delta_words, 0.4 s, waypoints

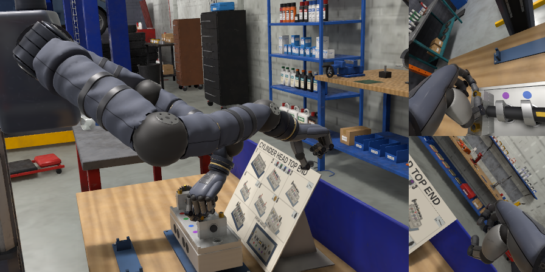R 259 359 1141, 38 92 9, 72 -35 60, 12, tips 17 28 107, 17 66 108, 6 43 74, -9 40 66, -21 39 59. L -34 526 1213, -1 100 0, 72 1 69, 2, tips 18 -34 106, 19 -58 109, 7 -45 63, -10 -42 56, -22 -41 51. Base. Camera 1452, -1 23 97, 100 5 0

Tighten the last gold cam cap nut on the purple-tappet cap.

R left 1 away 1 tipaway 0 open 1t500500500i500500500m500500500r500500500l500500500 L away 1 tipaway 0 open 7t500505501i501496500m500500501r500501500l501500500 B500500500
